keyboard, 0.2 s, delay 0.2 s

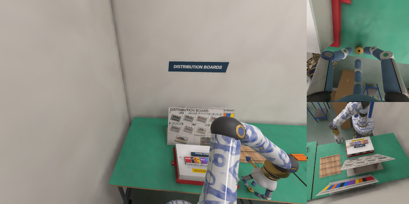R 534 678 239, 0 100 1, 91 1 -41, 33, tips 0 -24 147, 22 12 147, -21 13 147. Base. Camera 721, 0 51 86, 100 0 0

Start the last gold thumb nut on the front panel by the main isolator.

> d4 f11 w1 i1 q1
